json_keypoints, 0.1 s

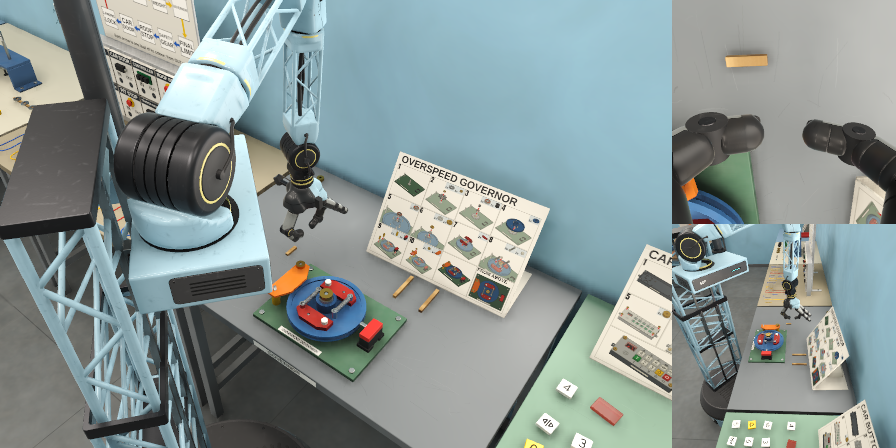R 321 447 77, 3 3 -100, 82 57 4, 26, tips 0 -26 158, 30 125 157, 0 23 160, -30 124 157. Base. Camera 132 -741 1151, 17 73 -66, 97 -22 0
{"arm": {"points": [317.1, 443.4, 197.3, 302.0, 433.8, 76.4, 340.2, 460.1, 78.5], "thumb": [0.0, -26.3, 157.9], "index": [30.3, 124.6, 157.2], "middle": [0.0, 23.5, 159.7], "ring": [-30.3, 124.2, 157.4]}, "base": [0.0, 0.0, 0.000]}

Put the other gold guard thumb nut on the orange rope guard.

{"arm": {"points": [331.1, 493.7, 192.9, 323.0, 481.4, 71.5, 353.1, 517.4, 74.9], "thumb": [0.0, -26.2, 158.0], "index": [30.3, 125.2, 156.8], "middle": [0.0, 23.9, 159.7], "ring": [-30.3, 124.6, 157.6]}}
